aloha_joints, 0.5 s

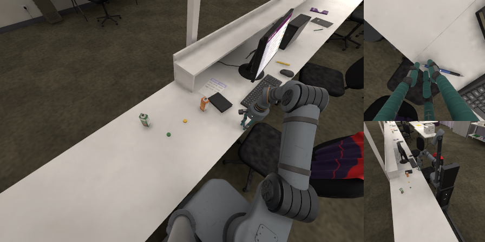R joints -8 -23 59 82 -12 45 20, 587 247 23, -1 0 -100, 2 100 0, 27. Torso joints 735. Base. Head 47 59. Camera -14 219 803, 35 38 -86, 73 -68 0
[-0.142, -0.399, 1.035, 1.438, -0.202, 0.789, 0.349, 0.21, 0.735, 0.000, 0.000, 0.000, 0.819, 1.030]

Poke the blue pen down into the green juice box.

[-0.146, -0.398, 1.060, 1.429, -0.197, 0.770, 0.357, 0.00, 0.735, 0.000, 0.000, 0.000, 0.819, 1.030]
